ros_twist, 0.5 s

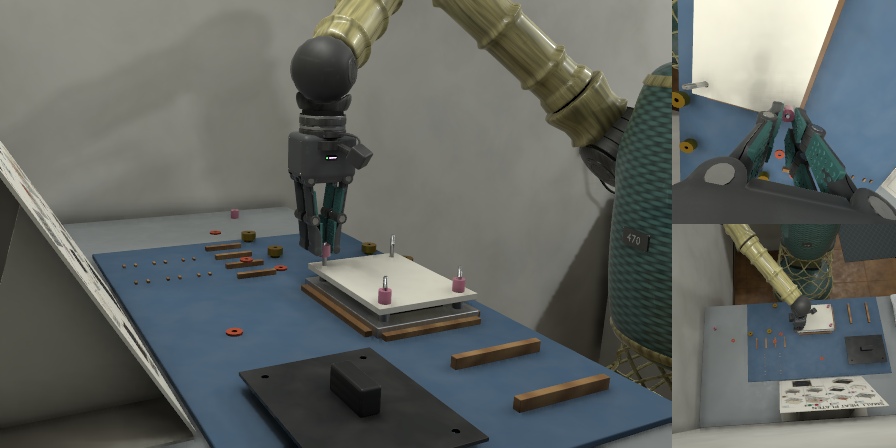R 734 6 79, 0 0 -100, 98 20 0, 15. Base. Camera 990 931 342, -28 -93 -24, -96 28 3

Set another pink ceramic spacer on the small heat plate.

twist: {linear: {x: 0.000, y: 0.000, z: -0.024}, angular: {x: 0.00, y: 0.00, z: 0.00}}
gripper: {position: 0.009}
cmd_vel: {linear: {x: 0.000, y: 0.000}, angular: {z: 0.000}}
